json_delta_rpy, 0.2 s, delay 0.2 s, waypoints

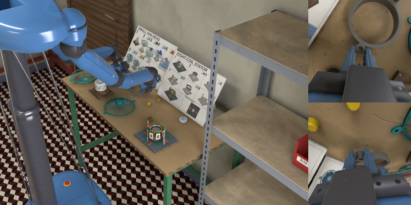R 632 17 39, 14 48 -87, -96 29 0, 23. L 622 182 39, 20 -46 -87, -92 -40 0, 23. Base. Camera -590 -1649 1403, 50 65 -57, 79 -61 0

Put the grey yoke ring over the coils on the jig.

{"right": {"position": {"x": -10.4, "y": -21.4, "z": 62.1}, "rotation": {"roll": -0.4, "pitch": 0.1, "yaw": 0.1}, "grip": 0.00}, "left": {"position": {"x": -10.0, "y": -20.6, "z": 62.2}, "rotation": {"roll": 0.1, "pitch": -0.4, "yaw": 0.5}, "grip": 0.00}, "base": {"forward": 0.0, "left": -0.2, "turn_left": 0.0}}
